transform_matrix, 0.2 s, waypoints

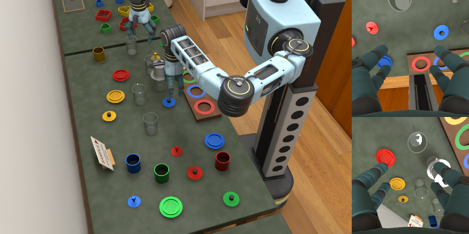R 520 -216 225, 0 0 -100, -87 49 0, 68, tips 19 -41 131, 19 43 131, -19 43 131, -19 -43 131. L 441 98 215, 0 -1 -100, 0 -100 1, 69, tips 19 43 131, 19 -42 132, -19 -42 132, -19 42 132. Base. Camera 610 1059 1128, -12 -66 -74, -98 18 0
right matrix: -0.487 -0.874 -0.004 0.520 -0.874 0.487 -0.003 -0.216 0.005 0.002 -1.000 0.225; gripper: 0.068; thumb: 0.019 -0.041 0.131; index: 0.019 0.043 0.131; middle: -0.019 0.043 0.131; ring: -0.019 -0.043 0.131
left matrix: 1.000 -0.001 0.002 0.441 -0.001 -1.000 -0.006 0.098 0.002 0.006 -1.000 0.215; gripper: 0.069; thumb: 0.019 0.043 0.131; index: 0.019 -0.042 0.132; middle: -0.019 -0.042 0.132; ring: -0.019 0.042 0.132
base: 0.000 0.000 0.000

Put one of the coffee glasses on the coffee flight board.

right matrix: -0.464 -0.886 0.003 0.531 -0.886 0.464 -0.004 -0.157 0.002 -0.005 -1.000 0.205; gripper: 0.066; index: 0.019 0.041 0.131; middle: -0.019 0.041 0.131; ring: -0.019 -0.041 0.131
left matrix: 1.000 0.001 -0.002 0.462 0.001 -1.000 0.001 0.216 -0.002 -0.001 -1.000 0.195; gripper: 0.081; thumb: 0.019 0.048 0.130; index: 0.019 -0.048 0.131; middle: -0.019 -0.048 0.131; ring: -0.019 0.049 0.132
